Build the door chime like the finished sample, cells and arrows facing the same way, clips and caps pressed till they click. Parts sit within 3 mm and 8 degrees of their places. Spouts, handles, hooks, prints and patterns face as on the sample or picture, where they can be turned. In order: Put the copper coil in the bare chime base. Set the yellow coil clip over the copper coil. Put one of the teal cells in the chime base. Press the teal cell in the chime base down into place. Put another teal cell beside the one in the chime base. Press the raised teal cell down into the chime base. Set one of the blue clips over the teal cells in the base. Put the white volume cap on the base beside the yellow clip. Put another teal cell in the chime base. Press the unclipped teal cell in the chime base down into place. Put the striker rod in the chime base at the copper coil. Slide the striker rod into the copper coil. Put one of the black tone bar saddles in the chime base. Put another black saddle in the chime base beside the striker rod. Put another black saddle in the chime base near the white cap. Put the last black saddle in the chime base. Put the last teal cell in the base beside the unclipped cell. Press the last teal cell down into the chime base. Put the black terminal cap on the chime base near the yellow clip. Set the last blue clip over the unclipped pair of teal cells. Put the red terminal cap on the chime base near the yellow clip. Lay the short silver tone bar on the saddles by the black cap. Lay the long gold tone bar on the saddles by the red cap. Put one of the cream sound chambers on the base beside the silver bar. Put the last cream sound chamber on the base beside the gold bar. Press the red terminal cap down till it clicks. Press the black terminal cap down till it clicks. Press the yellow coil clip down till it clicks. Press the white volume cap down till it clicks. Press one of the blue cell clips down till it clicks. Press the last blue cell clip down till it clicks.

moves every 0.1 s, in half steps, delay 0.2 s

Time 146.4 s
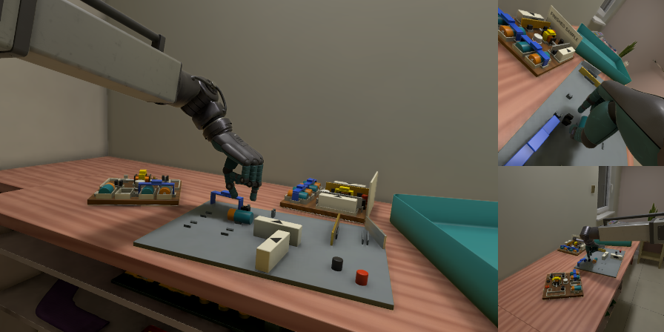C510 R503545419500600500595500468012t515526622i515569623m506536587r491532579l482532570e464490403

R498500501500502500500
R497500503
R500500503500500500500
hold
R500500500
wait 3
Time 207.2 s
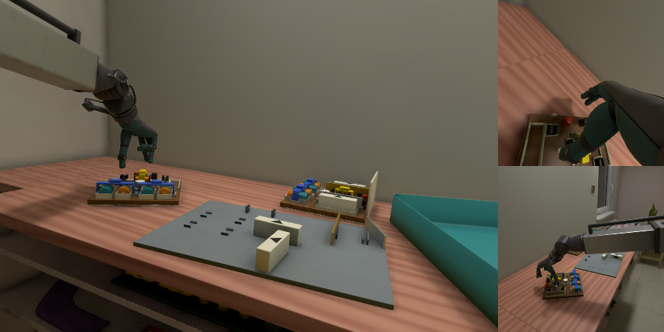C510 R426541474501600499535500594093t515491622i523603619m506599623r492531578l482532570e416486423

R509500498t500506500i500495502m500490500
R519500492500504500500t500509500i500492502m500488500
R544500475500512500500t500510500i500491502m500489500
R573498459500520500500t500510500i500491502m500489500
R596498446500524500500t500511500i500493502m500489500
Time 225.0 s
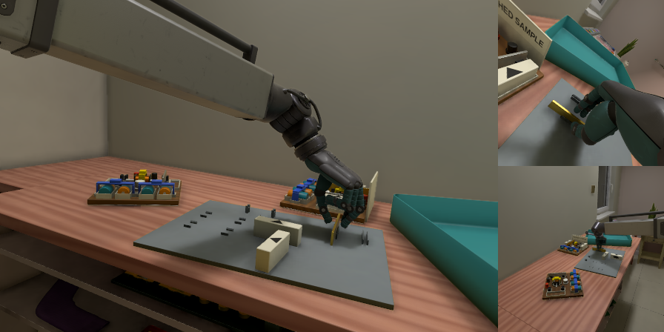C510 R550550400500600500593500464017t515531622i523563623m506563623r491531578l482532570e506494389

hold
hold
hold
Rt500504500i500498500m500496500
Rt500505500i500496499m500494500
Rt500505500m500494500
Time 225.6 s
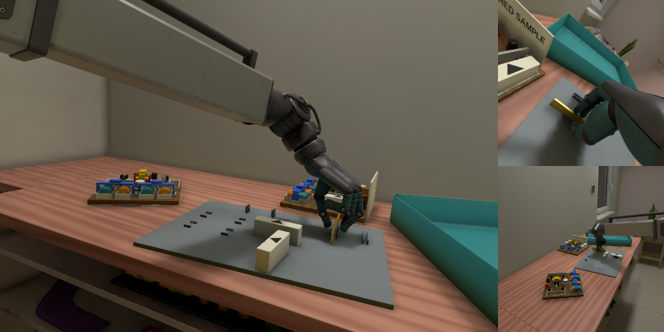C510 R549552400500600500593500464016t515532622i523563623m506563623r491531578l482532570e506496389

Rt500505500m500494500
Rt500504500m500494500
Rt500504500i500501501m500496500
Rm500499499
Rt500500499
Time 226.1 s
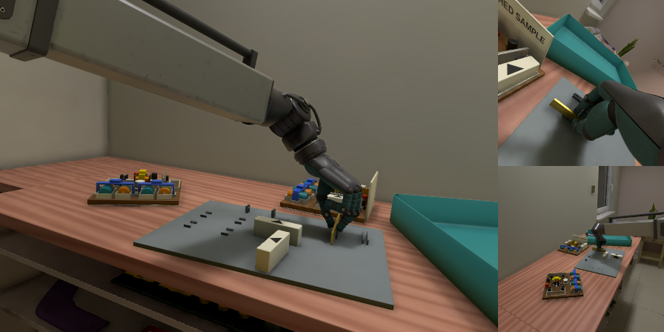C510 R550552400500600500593500464003t515538622i523559622m507555624r491531578l482532570e506496389

Ri500497499
Ri500496499
Ri500498500
Ri500502500
Rt500499500i500501500
Ri500497499
Ri500497499
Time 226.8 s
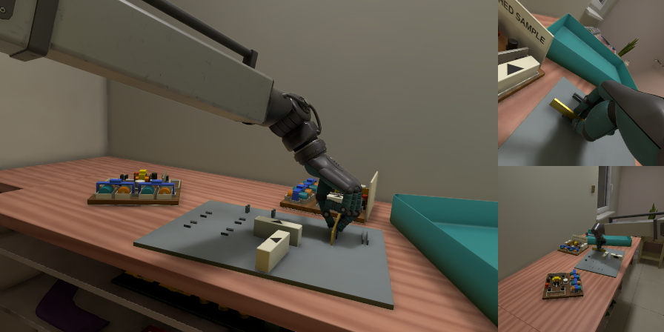C510 R550552400500600500593500464003t515538622i523557622m507556623r491531578l482532570e506496389

Ri500502500
Ri500503501
Ri500503501
hold
Ri500498500
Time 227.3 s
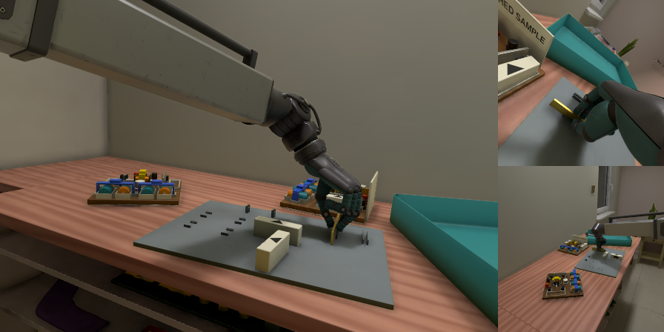C510 R550552400500600500593500464005t515537622i524558622m507556623r491531578l482532570e506496389

Ri500496499
Ri500496499
Ri500496499
Ri500497499
Ri500501500
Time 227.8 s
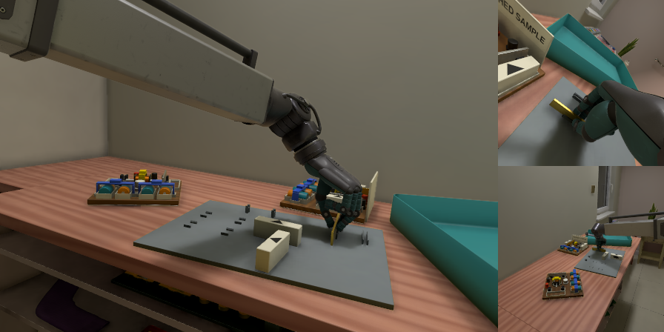C510 R550552400500600500593500464003t515537622i524556621m507556623r491531578l482532570e506496389

Rt502516494i498494498m499491496r500499498l501500499
Rt505531484i496486495m498483491r500499496l501499496
Rt507539474i495479491m497478486l502499496
R498496501i496479490m497478486r500499496l502499496
R498490501m497478486r500499496l501500496
